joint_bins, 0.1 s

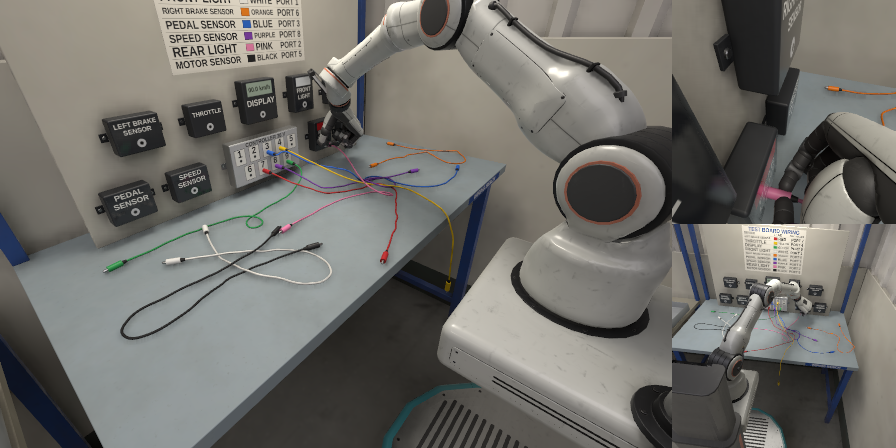R joints 20 53 61 -41 47 92, 847 -324 59, 47 17 -87, -6 -97 -22, 0, tips 23 50 154, 26 77 156, 9 64 89, -15 61 80, -31 59 73. Torso joints 488. Base. Camera 85 503 422, 57 -64 -52, -76 -65 -2

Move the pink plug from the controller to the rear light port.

128 128 129 128 127 128 1 128 128 128 128 128 128 128 128 128 128 128 128 128 128 128 128 128 128 128
